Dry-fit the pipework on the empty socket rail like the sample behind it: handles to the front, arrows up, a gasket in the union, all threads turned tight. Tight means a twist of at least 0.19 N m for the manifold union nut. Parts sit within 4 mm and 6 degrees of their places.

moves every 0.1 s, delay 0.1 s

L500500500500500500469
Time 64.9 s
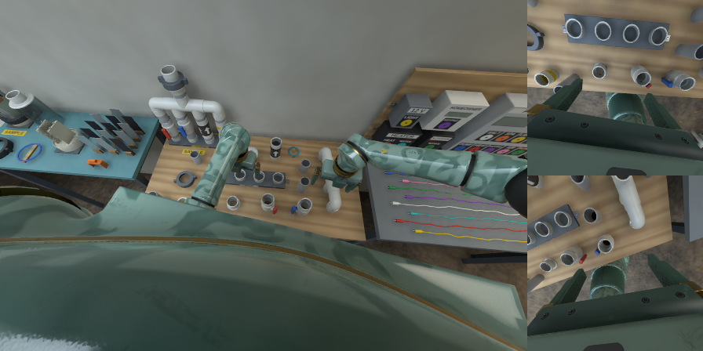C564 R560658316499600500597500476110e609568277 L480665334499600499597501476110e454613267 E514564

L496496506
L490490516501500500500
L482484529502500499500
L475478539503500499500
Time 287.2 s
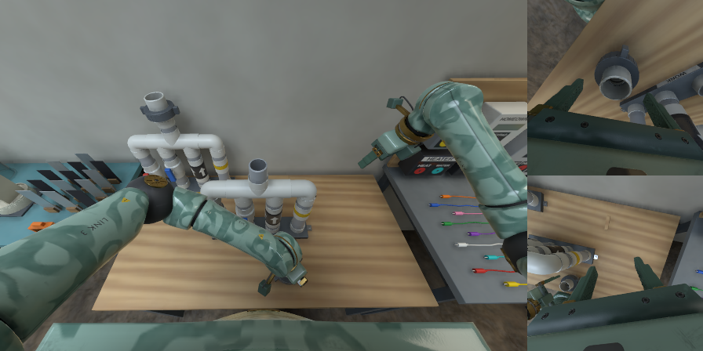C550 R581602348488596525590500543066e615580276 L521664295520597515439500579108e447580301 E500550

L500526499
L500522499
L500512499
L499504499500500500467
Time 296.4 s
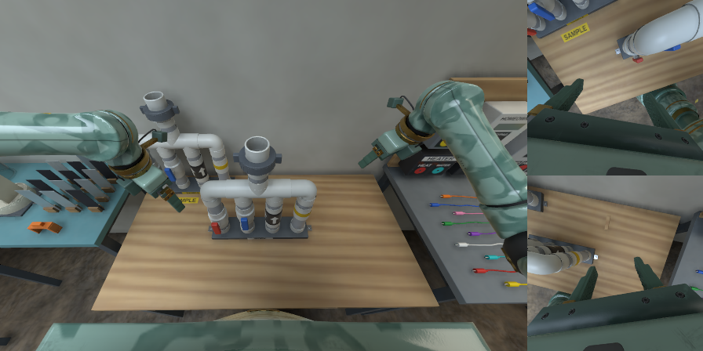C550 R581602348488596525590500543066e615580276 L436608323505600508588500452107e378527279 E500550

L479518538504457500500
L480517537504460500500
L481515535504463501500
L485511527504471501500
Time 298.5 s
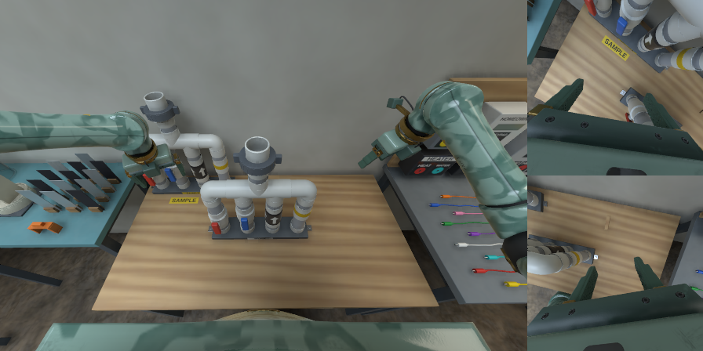C550 R581602348488596525590500543066e615580276 L421619347493598516591500542107e385534288 E500550

done
